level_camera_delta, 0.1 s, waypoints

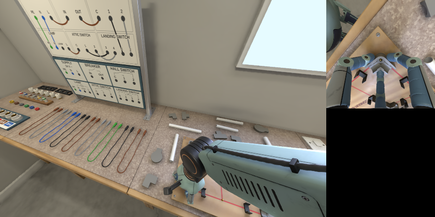R 93 517 130, 0 100 0, 3 0 100, 31, tips 0 -23 146, 20 12 146, -21 12 146. Base. Camera 543, 0 65 76, 100 0 0

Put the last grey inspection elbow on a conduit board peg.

R500496500500502500507t500495500i504503500m496502500 B500500500
